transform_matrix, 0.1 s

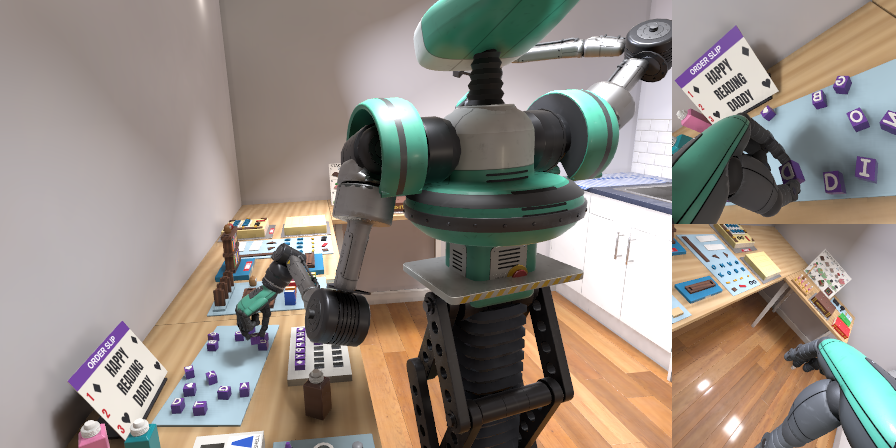R 414 -241 526, 0 0 -100, 100 0 0, 96, tips 15 -12 123, 21 106 124, 4 106 125, -13 107 122, -28 104 102. L 309 439 73, 1 0 -100, -1 -100 0, 9, tips 15 -29 124, 15 -63 125, 7 -44 66, -10 -41 58, -21 -40 53. Base. Camera -696 509 606, 93 -28 -25, -30 -95 -5
right matrix: -0.001 1.000 -0.002 0.414 1.000 0.001 0.000 -0.241 0.000 -0.002 -1.000 0.526; gripper: 0.096; thumb: 0.015 -0.012 0.123; index: 0.021 0.106 0.124; middle: 0.004 0.106 0.125; ring: -0.013 0.107 0.122; little: -0.028 0.104 0.102
left matrix: 1.000 -0.010 0.005 0.309 -0.010 -1.000 0.005 0.439 0.005 -0.005 -1.000 0.073; gripper: 0.009; thumb: 0.015 -0.029 0.124; index: 0.015 -0.063 0.125; middle: 0.007 -0.044 0.066; ring: -0.010 -0.041 0.058; little: -0.021 -0.040 0.053
base: 0.000 0.000 0.000

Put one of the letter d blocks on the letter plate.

right matrix: -0.001 1.000 -0.002 0.413 1.000 0.001 0.000 -0.241 0.000 -0.002 -1.000 0.526
left matrix: 0.995 -0.103 0.002 0.294 -0.103 -0.995 0.001 0.379 0.002 -0.001 -1.000 0.073; gripper: 0.000; thumb: 0.016 -0.039 0.121; index: 0.017 -0.052 0.122; middle: 0.007 -0.044 0.064; ring: -0.010 -0.041 0.057; little: -0.021 -0.041 0.051
